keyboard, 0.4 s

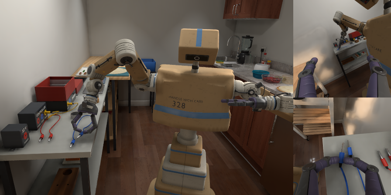R -285 486 841, -17 80 -58, -99 -12 12, 7, tips 0 -14 131, 0 10 129. L 356 310 832, -98 7 17, 18 27 95, 126, tips 0 75 146, 0 -74 147. Base. Camera 525, 1 34 94, 100 -3 0

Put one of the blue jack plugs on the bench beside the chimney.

R> a21 r36 w80 i1 e10 l5 x7 thumb 0 -2 2 index 0 5 8
